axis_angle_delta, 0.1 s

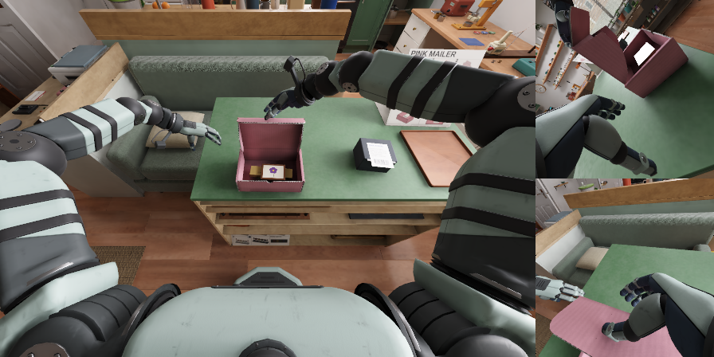R 586 -1 1088, -23 76 -60, 93 -1 -37, 48, tips 12 9 104, 18 69 105, 3 70 105, -11 70 102. L 593 232 940, 7 -11 -99, -23 97 -12, 81, tips 12 10 103, 18 -89 104, 3 -90 105, -11 -90 102. Base. Head 0 57. Camera 126 1 1440, 54 0 -84, 0 -100 0

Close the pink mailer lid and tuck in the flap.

right position: -0.2 -0.2 0.1; rotation: -0.86 -0.50 0.13 0.1; thumb: 0.0 0.0 0.0; index: 0.0 0.1 0.0; middle: 0.0 0.1 0.0; ring: 0.0 0.0 0.0
left position: -0.2 0.0 0.0; rotation: 0.13 -0.11 0.99 0.1; thumb: 0.0 0.0 0.1; index: -0.1 -0.1 0.0; middle: 0.0 0.0 0.0
base: 0.0 0.0 0.0
